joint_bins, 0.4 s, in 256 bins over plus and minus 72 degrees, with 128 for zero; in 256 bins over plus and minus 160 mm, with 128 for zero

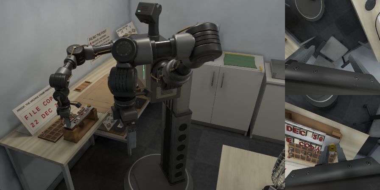R joints 89 2 -105 70 -75 4 167, 570 -51 125, 0 0 -100, 14 99 0, 24. L joints -1 132 6 111 -76 41 119, 355 524 453, 0 0 -100, 0 100 0, 110. Torso joints 778. Base. Camera 499 1115 976, -28 -81 -52, -94 33 -2

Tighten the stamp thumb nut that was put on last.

128 128 128 128 128 128 128 90 128 128 128 128 128 128 128 255 128 128 128 128
